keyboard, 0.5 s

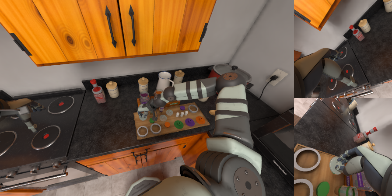R -26 576 377, 0 100 0, -94 0 34, 10, tips 13 28 104, 20 49 105, 5 51 105, -9 34 50. L -388 318 197, 0 100 0, 43 0 -90, 81, tips 13 10 103, 18 -89 104, 3 -89 105, -11 -90 102. Base. Camera 668, 0 73 68, 100 0 0

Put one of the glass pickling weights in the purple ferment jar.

R> d1 r53 w30 e20 x10 thumb 1 4 -1 index -1 -3 -1 middle 0 -2 0 ring 0 1 -2
